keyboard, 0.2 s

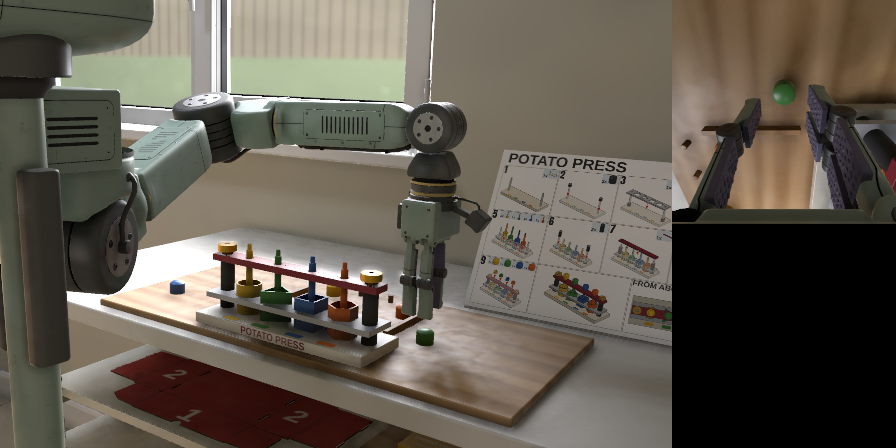R 139 307 1008, 0 100 0, -58 0 -82, 42. Base. Camera 1184, 1 19 98, 100 -3 0

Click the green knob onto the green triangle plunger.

> f10
